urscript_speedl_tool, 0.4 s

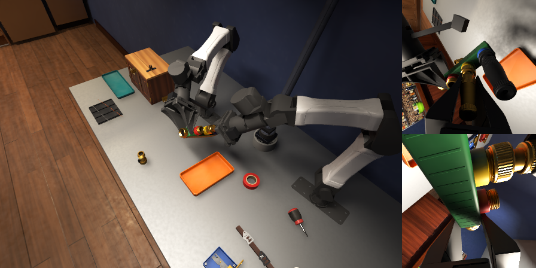R -43 610 546, -7 30 -95, 70 -66 -27, 36. L 63 599 568, -70 67 26, 57 74 -36, 25. Camera 807, 0 75 66, 100 0 0

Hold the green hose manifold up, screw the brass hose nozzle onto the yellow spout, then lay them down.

speedl(in_tool([0.000, 0.000, 0.000, 0.00, 0.00, 0.00]), a=5) # right
rq_move(168) # right
speedl(in_tool([-0.005, 0.011, 0.000, -0.03, 0.01, 2.05]), a=5) # left
rq_move(178) # left
